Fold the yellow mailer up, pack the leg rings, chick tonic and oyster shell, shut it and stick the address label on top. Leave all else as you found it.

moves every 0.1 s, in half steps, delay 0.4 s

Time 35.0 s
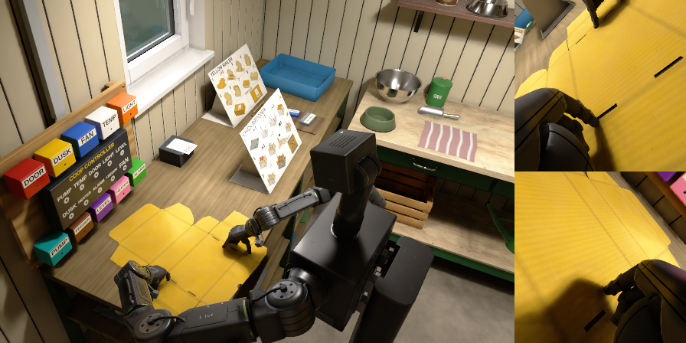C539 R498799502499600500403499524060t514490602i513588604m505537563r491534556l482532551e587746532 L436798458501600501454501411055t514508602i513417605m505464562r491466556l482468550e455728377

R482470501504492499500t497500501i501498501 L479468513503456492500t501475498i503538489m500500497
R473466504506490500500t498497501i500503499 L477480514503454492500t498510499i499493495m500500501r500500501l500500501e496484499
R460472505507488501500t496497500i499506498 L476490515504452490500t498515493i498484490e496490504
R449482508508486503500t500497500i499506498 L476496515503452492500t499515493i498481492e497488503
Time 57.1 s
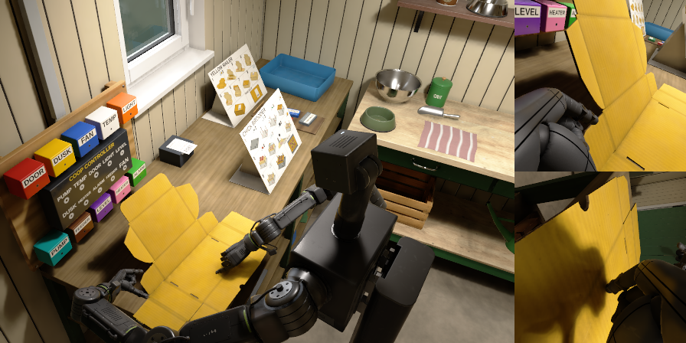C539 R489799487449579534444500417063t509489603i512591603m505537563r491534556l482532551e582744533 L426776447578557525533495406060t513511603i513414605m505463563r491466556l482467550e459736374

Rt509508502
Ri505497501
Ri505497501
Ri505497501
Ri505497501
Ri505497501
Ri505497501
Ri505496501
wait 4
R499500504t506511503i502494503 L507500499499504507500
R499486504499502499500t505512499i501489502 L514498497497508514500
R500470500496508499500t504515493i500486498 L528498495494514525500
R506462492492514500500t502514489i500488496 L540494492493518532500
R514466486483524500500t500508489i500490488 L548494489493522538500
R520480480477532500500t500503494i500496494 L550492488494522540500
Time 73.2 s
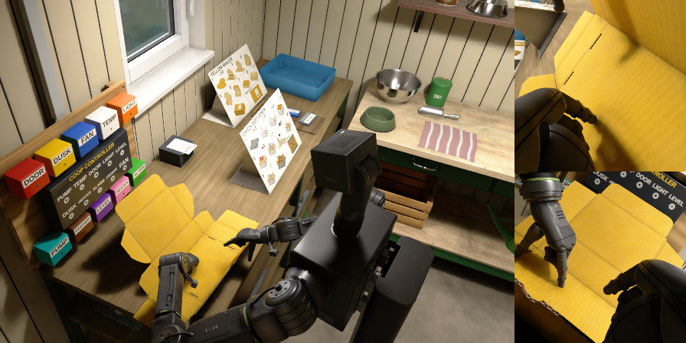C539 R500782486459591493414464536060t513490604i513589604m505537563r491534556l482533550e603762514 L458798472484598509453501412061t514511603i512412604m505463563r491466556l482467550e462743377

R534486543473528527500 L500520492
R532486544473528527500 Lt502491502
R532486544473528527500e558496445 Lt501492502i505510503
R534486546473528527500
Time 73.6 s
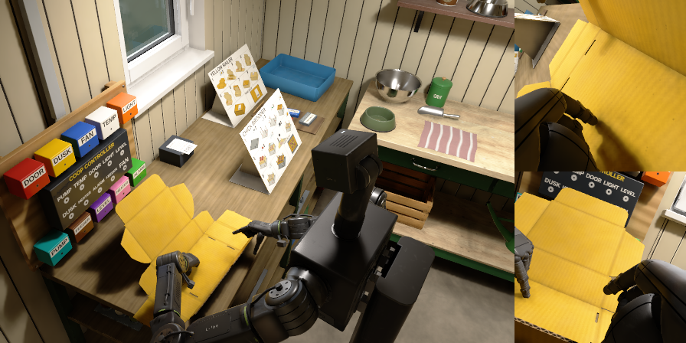C539 R505779494443581486427458555061t513489603i513589604m505537563r491534556l482533550e617758512 L458798472485598510447500416059t516510604i512414604m505463563r491466556l482467550e462743377

R534486546474528528500 Lt500492502
R532490544474526528500 Lt499492502i505510502
R531494540474526525500 Li505509502
R522514531480520520500 Lt498492502
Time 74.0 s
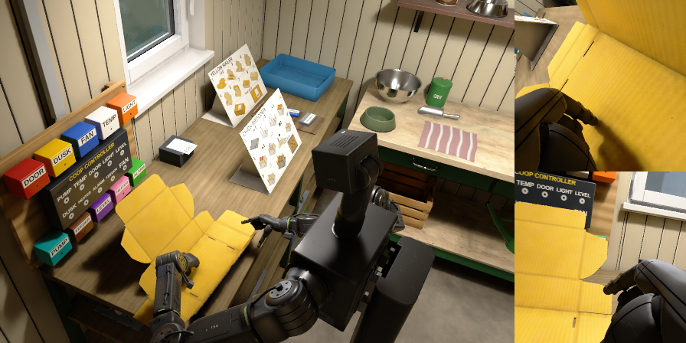C539 R511776502429569484444459572061t513489603i513589604m505537563r491534556l482533550e628757505 L458798472485598510446500416058t517509604i512414605m505463563r491466556l482467550e462743378

R515536521487514513500
R507550510493508507500 Lt497492501
R501548504 Li505510502
R499534501 Lt497492501
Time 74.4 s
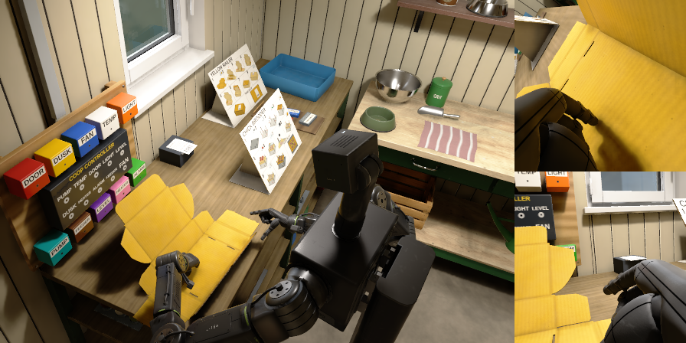C539 R516774509417554486462464585061t513489603i513589604m505537563r491534556l482533550e635758492 L458798472485598510446500416058t516509604i512414605m505463563r491466556l482467550e462743378

Lt497492502i506510503
Lt496493502
hold
Lt496493501
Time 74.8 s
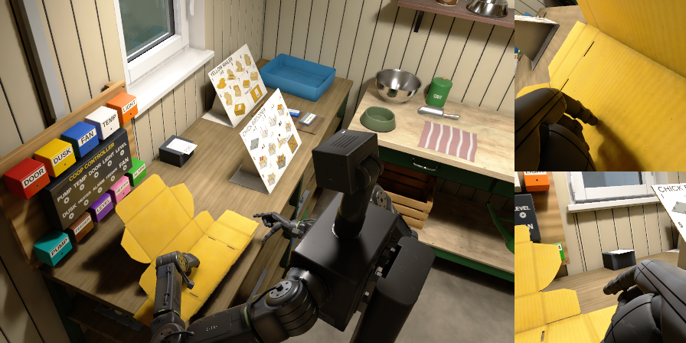C539 R518781512414550488468466588061t513489603i513589604m505537563r491534556l482533550e635761480 L458798472485598510446500416058t515510603i512414604m505463563r491466556l482467550e462743378

Lt496494501i505510502
hold
hold
R497502500
R496502501 Lt499495501
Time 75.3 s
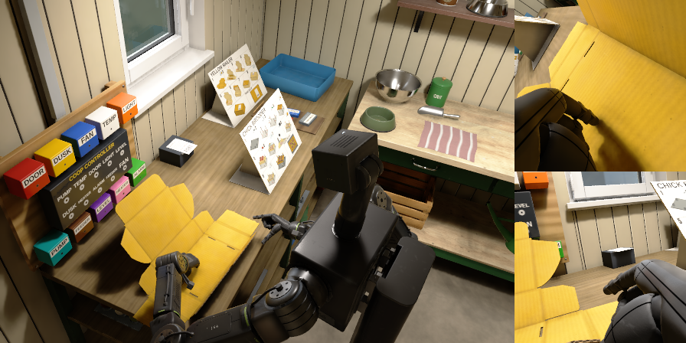C539 R518782512414550488468466588061t513489603i513589604m505537563r491534556l482533550e635762478 L458798472485598511446501416058t513509604i513415605m505463563r491466556l482467550e462743377

hold
Lt501496500
hold
Lt502496500
Lt502497500
hold
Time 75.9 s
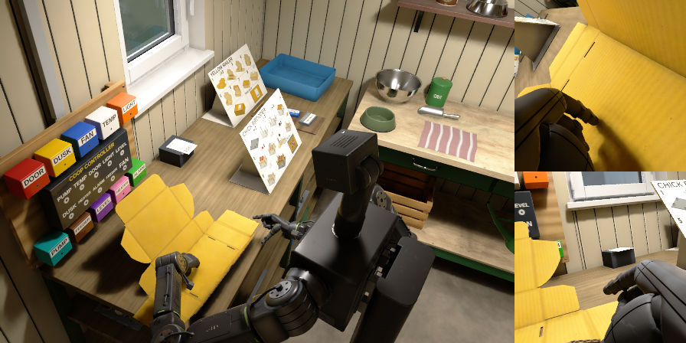C539 R518782512414550488468466588061t513489603i513589604m505537563r491534556l482533550e634762478 L458798472485598511446501416057t510509603i513415605m505463563r491466556l482467550e462743377

hold
Lt503498501i504511503
hold
hold
Lt504497501
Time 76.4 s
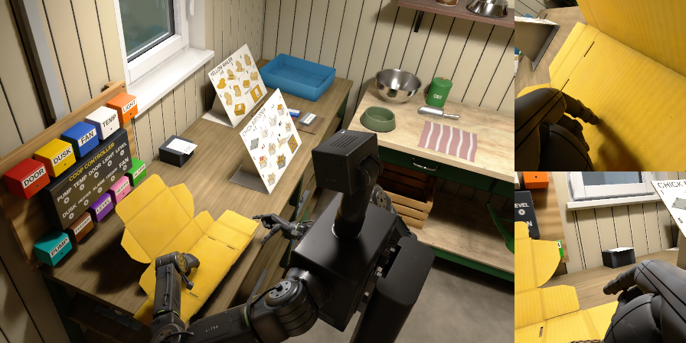C539 R517782512414550488468466588061t513489603i513589604m505537563r491534556l482533550e634762479 L458798472485598511446501416058t511509602i514414605m505463563r491466556l482467550e462743377

R499500499
hold
Lt505498500
Li503510502
Lt505497501
Lt506498501
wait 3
Lt507498500
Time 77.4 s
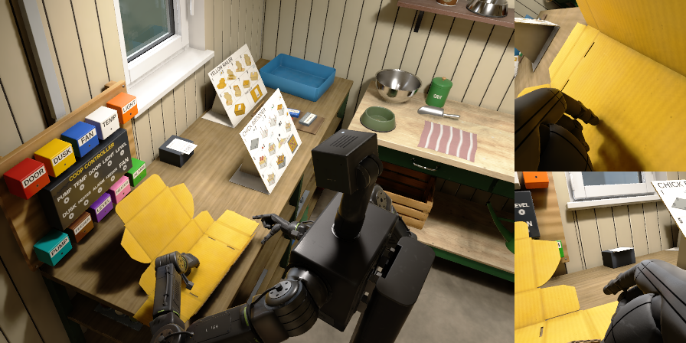C539 R518782512414550488468466588061t513489603i513589604m505537563r491534556l482533550e634762478 L458798472485598511445501416058t511510602i513415605m505463563r491466556l482467550e462743377

hold
Lt507498500
Lt508497501
hold
Lt506497501i502510502
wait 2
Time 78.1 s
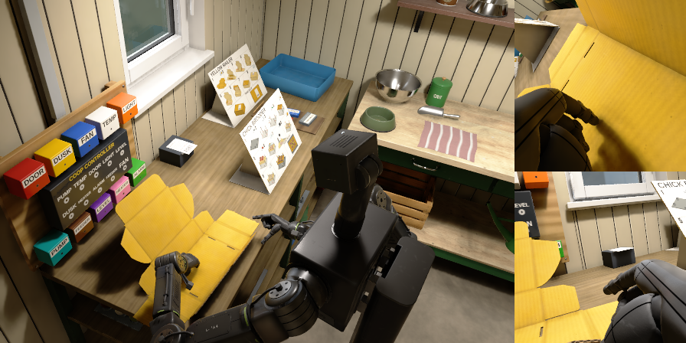C539 R517782512414550488468466588061t513489603i513589604m505537563r491534556l482533550e634762478 L458798472485598511445501417058t512509602i513415605m505463563r491466556l482467550e462743377

Lt505497500
hold
R497502503
R490504513500496500500 Lt505497501
R481508524500490500500
R467514538500484500500
R456518549499480499500
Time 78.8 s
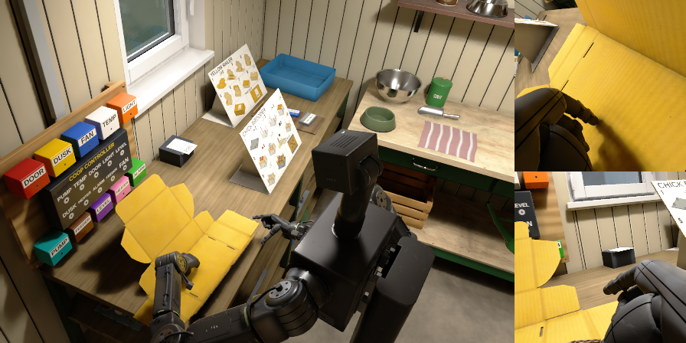C539 R518782512414550488468466588061t513489603i513589604m505537563r491534556l482533550e634762478 L458798472485598511445501417058t511509602i513414605m505463563r491466556l482467550e462743377

R443508550490480493500e458470643
R433494543482484484500
R423486528478486472500
R421486514479488464500
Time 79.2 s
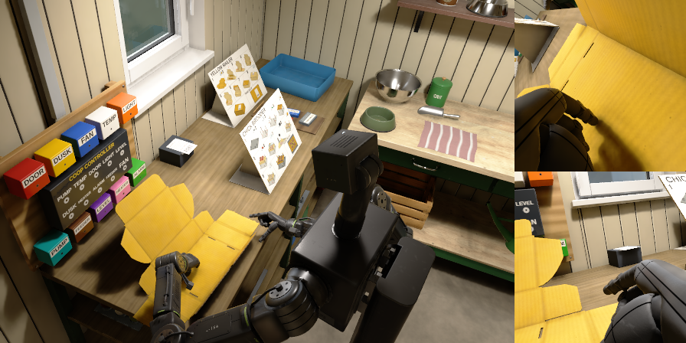C539 R514784516415550483463466586061t513489603i513589604m505537563r491534556l482533550e633762485 L458798472485598511445501417058t511509602i513415605m505463563r491466556l482467550e462743377

R419492495483486460500
R424498480486486460500t502502501
R428504461490482465500
R437510447493480467500t502502501
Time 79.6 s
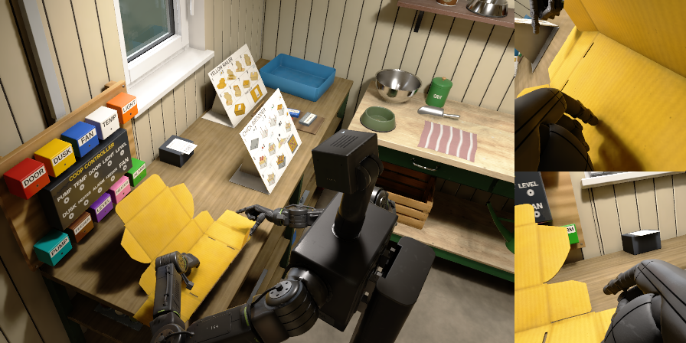C539 R503783522422554469451478585062t511488603i513589604m505537563r491534556l482533550e624756510 L458798472485598511445501417058t511509603i513415605m505463563r491466556l482467550e462743377

R445516436496478470500
R457522430500478472500t502501500 Li503510502
R472530426500482477500
R489536426500486483500
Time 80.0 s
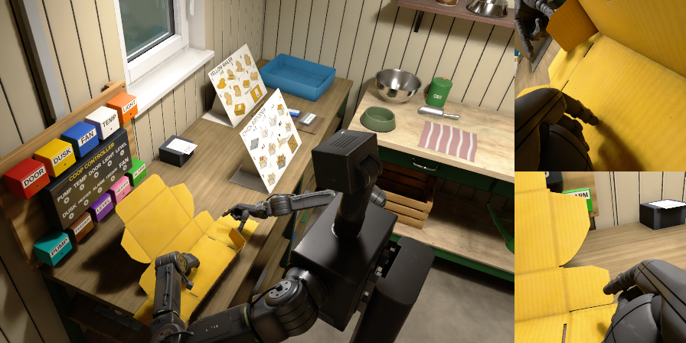C539 R491784518438567458442497581061t512489603i513589604m505537563r491534556l482533550e607747528 L458798472485598511445501417058t511509603i513415605m505463563r491466556l482467550e462743377

R508538434499490487500t501499500
R517534444499492493500t501498500
R516522465t500498500 Lt505497500
hold
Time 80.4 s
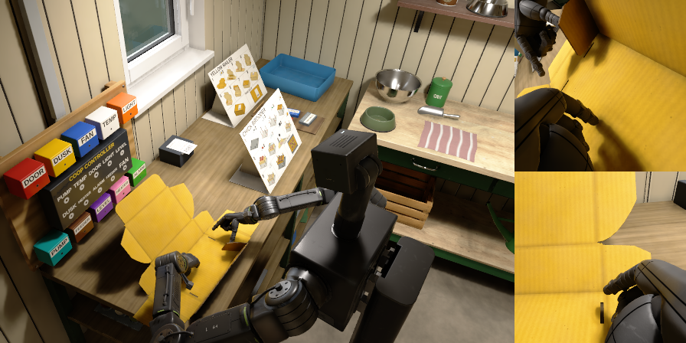C539 R485788506455575452433507574059t513491604i513589604m505537563r491534556l482533550e594749530 L458798472485598511445501417058t511509603i513415605m505463563r491466556l482467550e462743377

hold
R500502497 Lt505497501
Rt499498499
R496498504e496494507
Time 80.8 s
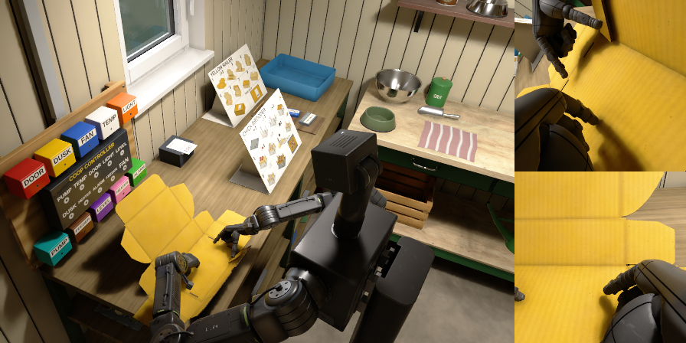C539 R487793498460576449430510571060t514490604i513589604m505537563r491534556l482533550e593752527 L458798472485598511445501417058t511509602i513414604m505463563r491466556l482467550e462743377

R487482527501504501500e493484513
R480466551503506506500t499498500e494476520
R487456572501512513500t498499500
R504458581501516518500
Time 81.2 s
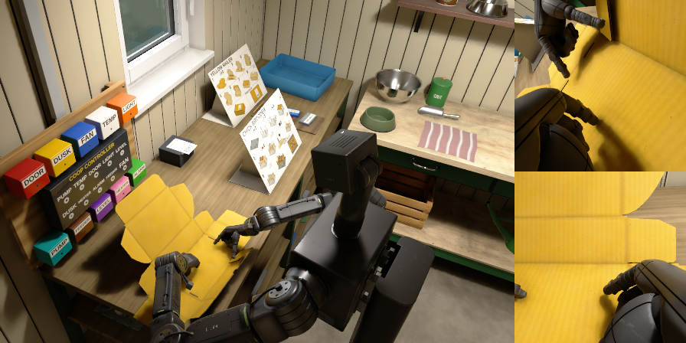C539 R487794497460576449430510571060t514490603i513589604m505537563r491534556l482533550e593752527 L458798472485598511445501417058t511510602i513415604m505463563r491466556l482467550e462743377

R528464582500520523500t499500500
R540474578498518524500t500501500
R539486568493506516500
R528496560487490504500
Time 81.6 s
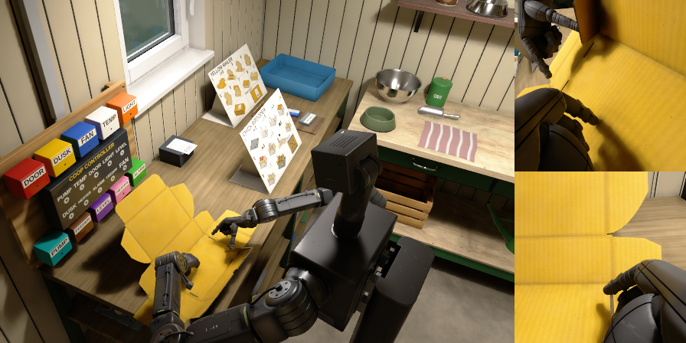C539 R485788506455575452433507574062t513488603i513589604m505537563r491534556l482533550e592749529 L458798472485598511445501417058t512509603i513414604m505463563r491466556l482467550e462743377

R517502554480476491500
R511504554477470486500 Li502510503
R502504557477470483500
R493506558477474483500
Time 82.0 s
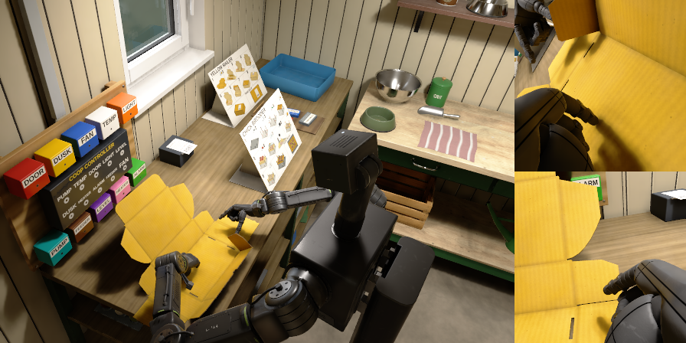C539 R490784519443568454438501578061t512490603i513589604m505537563r491534556l482533550e603745531 L458798472485598511445501417058t511509603i513414604m505463563r491466556l482467550e462743377

R471510554472478483500 Li502510502
R450518549466482483500
R433524543463486483500 Li502509502
R425526535465490481500
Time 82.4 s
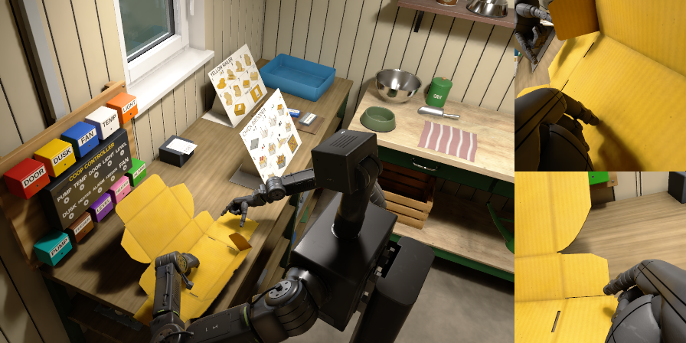C539 R493785527457565437426516566061t512489603i513589604m505537563r491534556l482533550e600731539 L458798472485598511445501417058t511509603i513415605m505463563r491466556l482467550e462743377

R431520507475494486500
R446510474486496491500 Li502510502
R481492455496494499500
R516474453500490506500
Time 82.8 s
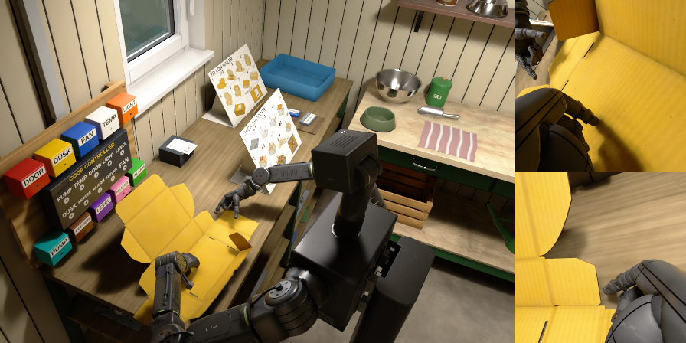C539 R485788536471555422423535553061t512489603i513589604m505537563r491534556l482533550e587733539 L458798472485598511445501417058t511509603i513415605m505463563r491466556l482467550e462743377

R534460455506486509500e549478519
R536454448507484507500e549472519
R519456436511488503500e531468517
R502462431514494497500e511468514
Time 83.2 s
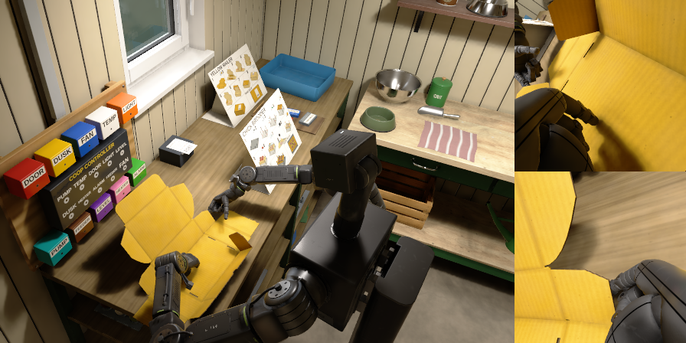C539 R478789532476549416423543547061t512489603i513589604m505537563r491534556l482533550e574737536 L458798472485598511445501417058t512509603i513415605m505463563r491466556l482467550e462743377

R484474426518504496500e496466513
R474486425520512497500
R465502425521520504500
R461514429520522509500
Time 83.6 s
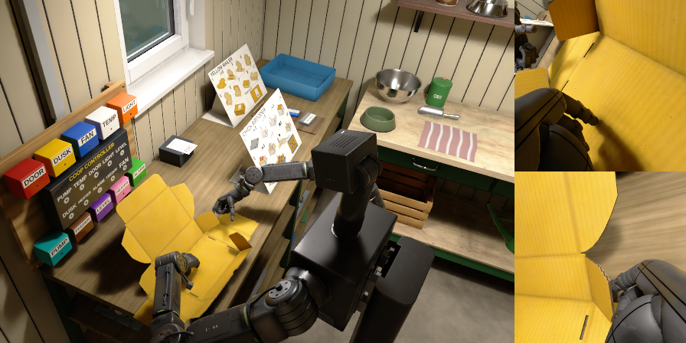C539 R483782523481552417418538543061t512489603i512589604m505537563r491534556l482533550e582733539 L458798472485598511445501417058t511509603i513415605m505463563r491466556l482467550e462743377

R455528437518518513500
R452538449517512514500
R451546464515504513500
R451548481513500507500
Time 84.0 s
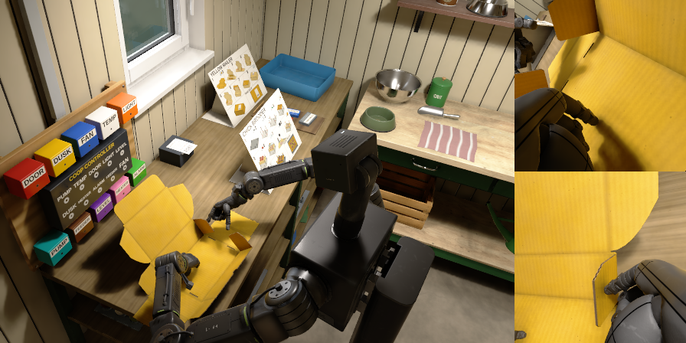C539 R479781512475562426422533553061t512489603i512589604m505537563r491534556l482533550e580728541 L458798472485598511445501417058t511509603i513415605m505463563r491466556l482467550e462743377

R463536491508498503500
R477522497504500501500
R493508499
hold
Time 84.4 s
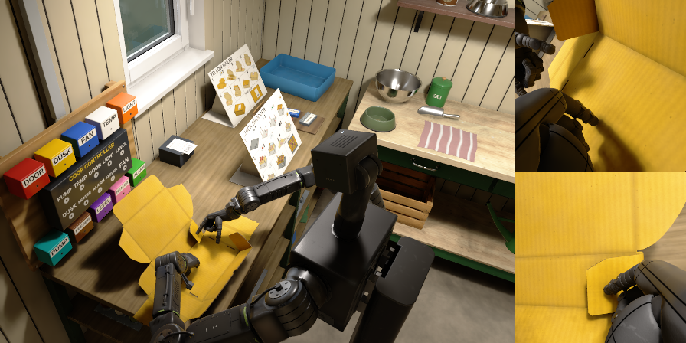C539 R471787504466567434424522561061t512489603i513589604m505537563r491534556l482533550e575733538 L458798472485598511445501417058t511509603i513415605m505463563r491466556l482467550e462743377

hold
R500500500
R516484504497500497500
R535464507493502496500
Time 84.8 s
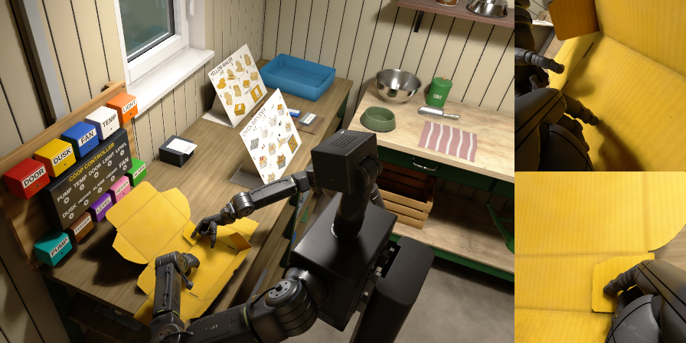C539 R467790503466568435423519561061t512489603i513589604m505537563r491534556l482533550e570737535 L458798472485598511445501417058t511509603i513415605m505463563r491466556l482467550e462743377

R551450520487500493500i500501500
R553450534483494489500
R549458553480486486500
R542468563477478486500
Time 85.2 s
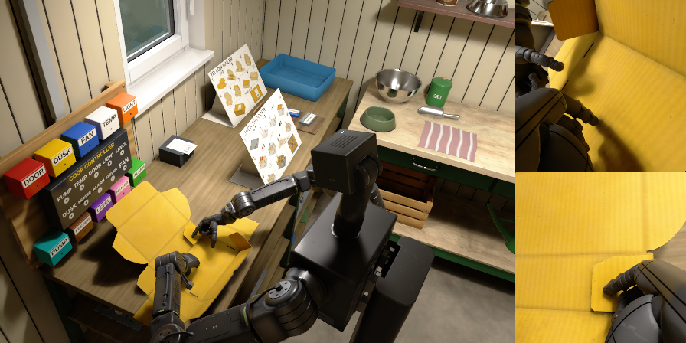C539 R468789503466568435423520561061t512489603i513588604m505537563r491534556l482533550e571737535 L458798472485598511445501417058t511509603i513415605m505463563r491466556l482467550e462743377

R535480564479478490500
R529488561482482496500
R521496541489488500500
hold
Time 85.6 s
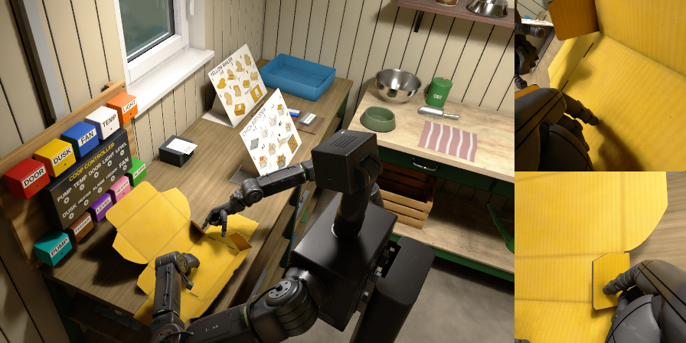C539 R477782509473564428423530556061t512489603i513588604m505537563r491534556l482533550e578729540 L458798472485598511445501417058t511509603i513415605m505463563r491466556l482467550e462743377

hold
R499500501 Li503510502
R497500500500500500500
hold
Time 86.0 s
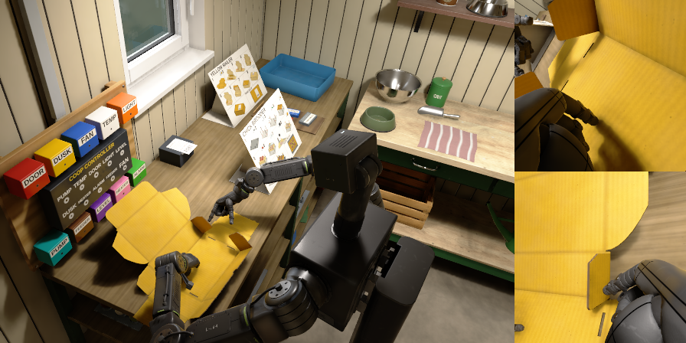C539 R482779518482557420419537545061t512489603i513588604m505537563r491534556l482533550e582727541 L458798472485598511445501417058t511509603i513415605m505463563r491466556l482467550e462743377

hold
hold
hold
R501500499
hold
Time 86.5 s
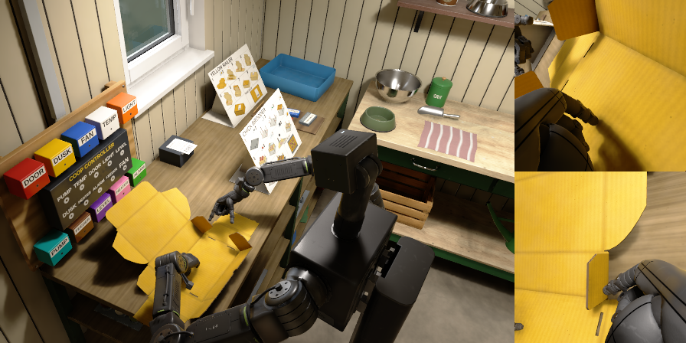C539 R483779519482557419418537544061t512489603i513588604m505537563r491534556l482533550e582727541 L458798472485598511445501417058t511509603i513414605m505463563r491466556l482467550e462743377

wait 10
Li502510502
hold
hold
hold
hold
hold
hold
hold
hold
R511486511t500508501i499496501
R525472526501498501500t500511498i499491499e525478509
R532464533506492506500t500515492i499488493
R532470533511484509500t500513487i500489489
R522486523517476514500t500508492i500493491
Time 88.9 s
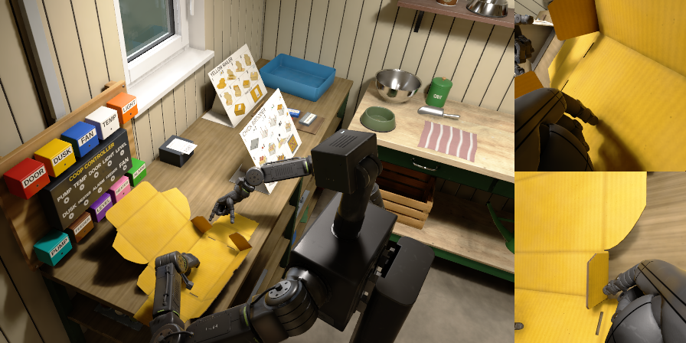C539 R483779519482557419418537544061t512489603i513588604m505537563r491534556l482533550e582727541 L458798472485598511445501417058t511509603i513414604m505463563r491466556l482467550e462743377

R515498516520470517500t500507500i501493499m500500499r500500499l500500499
R510506510524466519500t500500499i500500498r501500500l501500500
R508506509525466520500t500502499i500498499r501500500
R508508509525466520500t501511497i502489496m500500498r500500498l500501499
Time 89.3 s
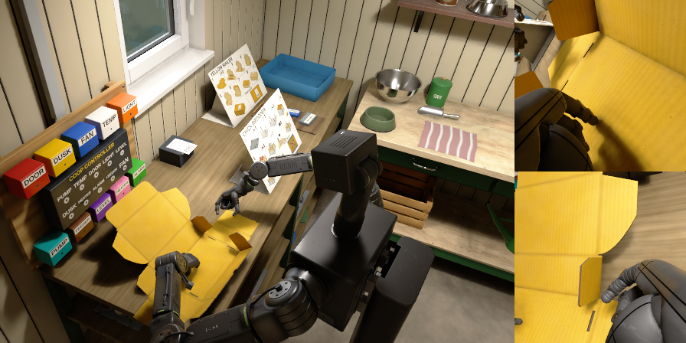C539 R488775524484559421416534542037t513505597i512574599m505537563r491534556l482533550e587724542 L458798472485598511445501417058t511509603i513414604m505463563r491466556l482467550e462743377

R508508509525466520500t500498499i500501498m500500501r499500500l500501500
R508508509525464520500t500500499i500501500m500500501
R507508507525464520500t500496498i499504498l500500501
R507508507524466521500t500497498i500502498
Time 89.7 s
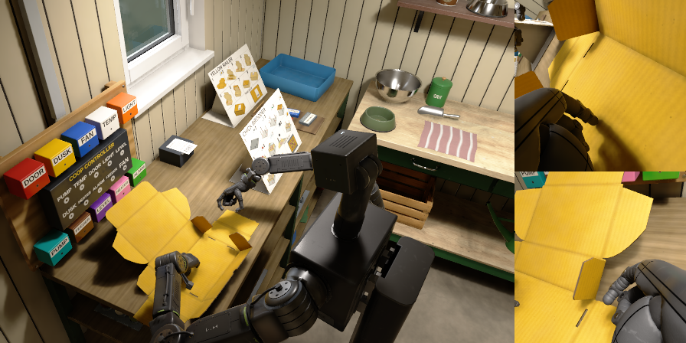C539 R490775526491567427406520529031t513510593i513570595m505537562r492534555l482533550e588725542 L458798472485598511445501417058t511509603i513414604m505463563r491466556l482467550e462743377

R507508507524466521500i500502498
R510508507525466520500
R510508507525466520500
R510508507525466520500
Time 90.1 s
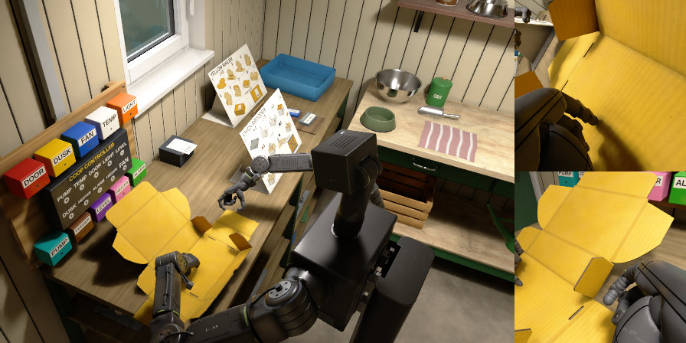C539 R492777528497577436401505511028t513512592i513568594m505537562r491534555l482533550e588727541 L458798472485598511445501417058t511509603i513414604m505463563r491466556l482467550e462743377

R510510507525464520500
R510508507525464520500
R510508507525466520500e497500500
R510508507525466520500
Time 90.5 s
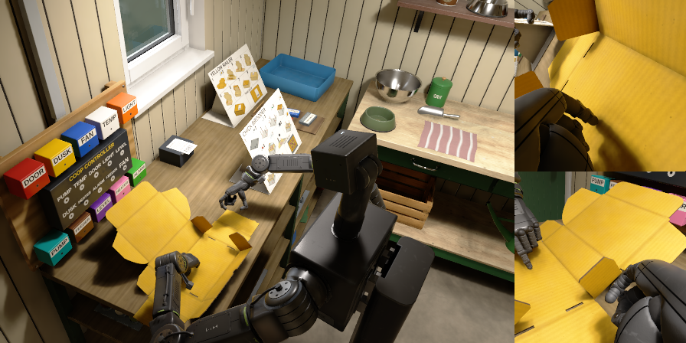C539 R494778530498585447401493491031t513509591i513570592m505537562r491534555l482533550e588729541 L458798472485598511445501417058t511509603i513414604m505463563r491466556l482467550e462743377

R510508507525466520500
R510510507525466520500
R510510507525466520500
R513510507525466520500
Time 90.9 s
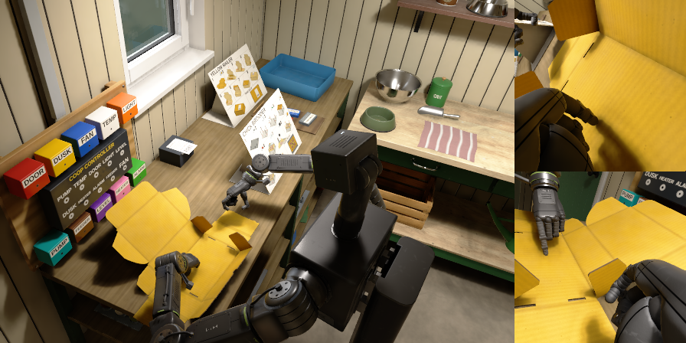C539 R496780532497592460406484469032t513509591i513570592m505537562r491534555l482533550e587730540 L458798472485598511445501417058t511509603i513414604m505463563r491466556l482467550e462743377

R513512510524466519500
R517526520521472516500
R520546528515478513500
R520566531
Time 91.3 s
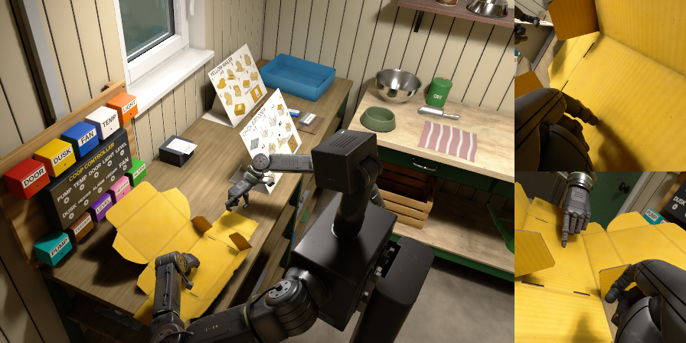C539 R497782534493596473417479448032t513509591i513570592m505537562r491534555l482533550e588730540 L458798472485598511445501417058t511509603i513414604m505463563r491466556l482467550e462743377

R515572527
R510564516
R504546504
R500526500
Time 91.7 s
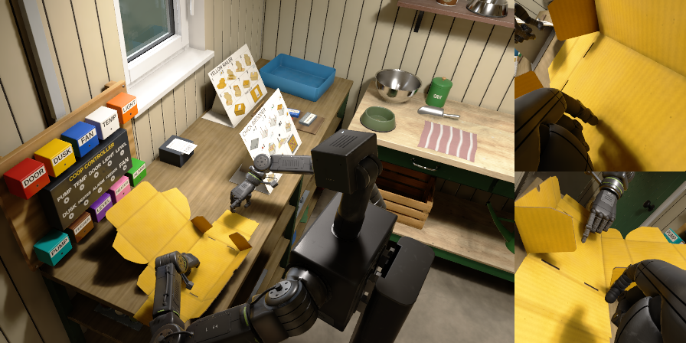C539 R500786537486598484429479432032t513509591i513570592m505537562r491534555l482533550e588732540 L458798472485598511445501417058t511509603i513414604m505463563r491466556l482467550e462743377

R499512499
R499504499
hold
hold
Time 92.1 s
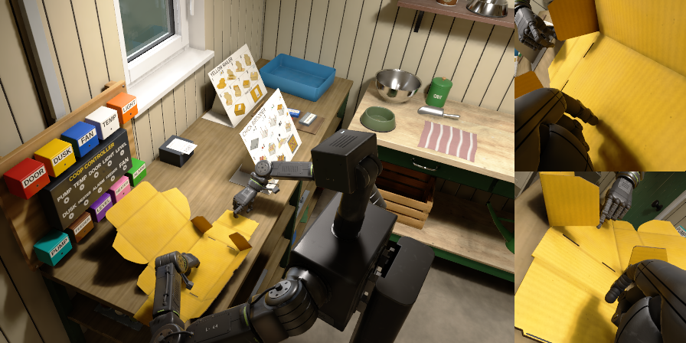C539 R502796541485598484431479430032t513509591i513570592m505537562r491534555l482533550e587736538 L458798472485598511445501417058t511509603i513415604m505463563r491466556l482467550e462743377

hold
hold
hold
hold
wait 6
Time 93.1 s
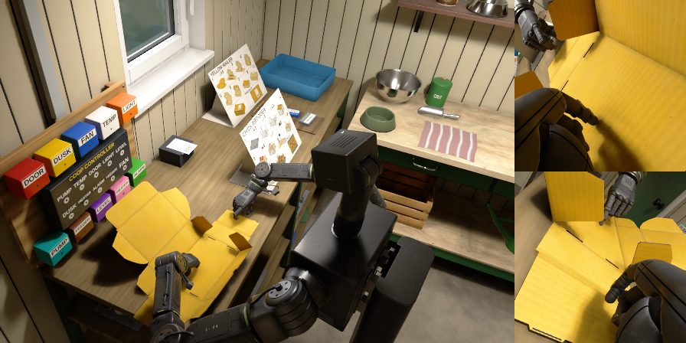C539 R502798541485598485431479430032t513509591i513570592m505537562r491534555l482533550e586737537 L458798472485598511445501417058t511509603i513414604m505463563r491466556l482467550e462743377

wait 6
Li503510502
hold
R499504499
R499508499e496496501 Li503510503
R497514497
R497516497
R494512491
R492506486
R489504480
R489502480
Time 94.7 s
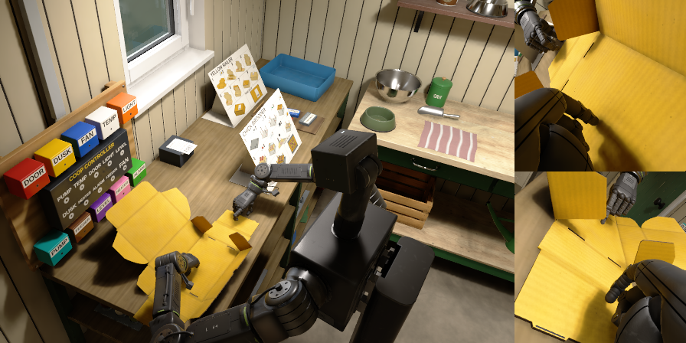C539 R502799540485598485431479430032t513509591i513570592m505537562r491534555l482533550e586737537 L458798472485598511445501417058t511509603i513415605m505463563r491466556l482467550e462743377

R490496484
R493488487
R493480487
R492472486
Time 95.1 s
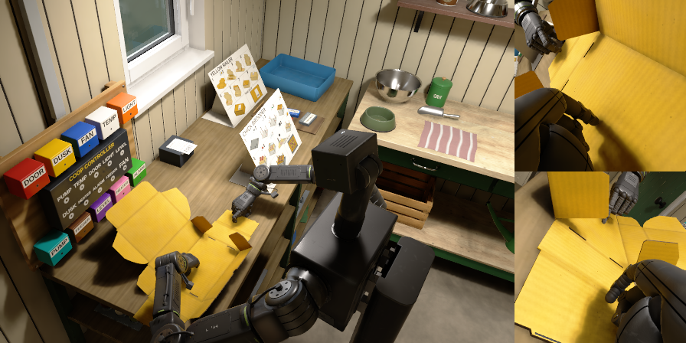C539 R501800539486598485431479430032t512509591i513570592m505537562r491534555l482533550e585737537 L458798472485598511445501416058t511509603i513415605m505463563r491466556l482467550e462743377

R489466483t502504499 Li502509502
R487462479t503505499
R486460474
R483460469t503507498
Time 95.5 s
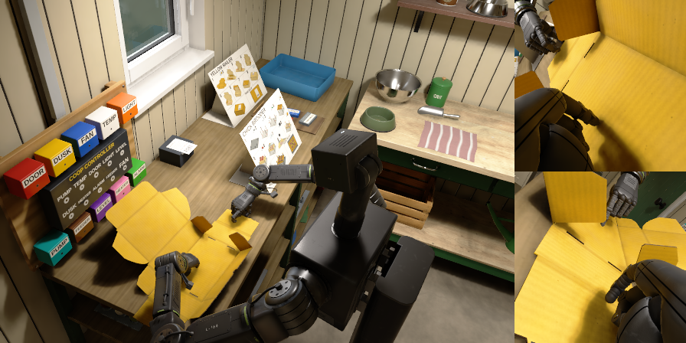C539 R501798538486598485431479430035t511506592i513570592m505537562r491534555l482533550e585737537 L458798472485598511445501417058t512510603i513415605m505463563r491466556l482467550e462743377

R479464464
R478468460t504508497
R476472459t504509497
R480480466t503507497
